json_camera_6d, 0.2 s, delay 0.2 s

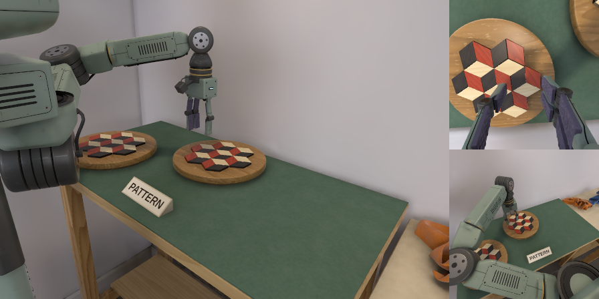R -72 -70 945, -3 92 39, -72 -29 63, 56. Base. Camera 1270, 3 -92 -38
{"arm": {"position": [-0.072, -0.070, 0.945], "rotation": [-0.697, 0.259, -0.669, -0.716, -0.293, 0.633], "gripper": 0.056}, "base": [0.000, 0.000, 0.000]}

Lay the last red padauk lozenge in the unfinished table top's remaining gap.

{"arm": {"position": [-0.028, -0.089, 0.882], "rotation": [-0.784, 0.214, -0.583, -0.620, -0.323, 0.715], "gripper": 0.072}, "base": [0.000, 0.000, 0.000]}
